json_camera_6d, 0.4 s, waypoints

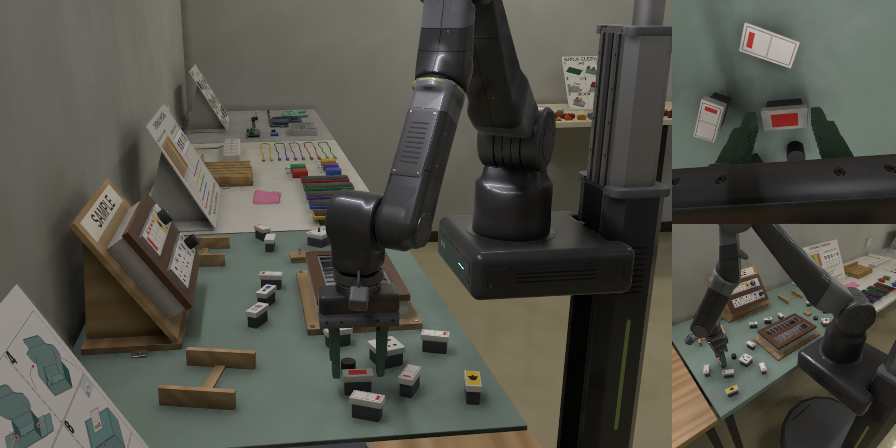R 32 207 1062, 1 96 29, -100 3 -6, 53. Base. Camera 544, -1 -96 -29
{"arm": {"position": [0.032, 0.207, 1.062], "rotation": [0.068, 0.291, -0.954, -0.998, 0.027, -0.063], "gripper": 0.053}, "base": [0.000, 0.000, 0.000]}

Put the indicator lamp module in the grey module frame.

{"arm": {"position": [0.031, 0.208, 1.062], "rotation": [0.069, 0.292, -0.954, -0.998, 0.028, -0.064], "gripper": 0.034}, "base": [0.000, 0.000, 0.000]}
